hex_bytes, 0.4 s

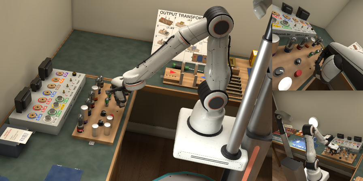R 8 1082 1397, 4 99 12, -35 -10 93, 0, tips 24 54 154, 26 78 157, 9 62 96, -14 58 85, -30 58 77. Base. Camera 1152, 5 58 81, 100 -9 0

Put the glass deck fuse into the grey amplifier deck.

910AD55C07E382F6DBFFF8008008008008008008018077F37F681C7E3800800800800800800
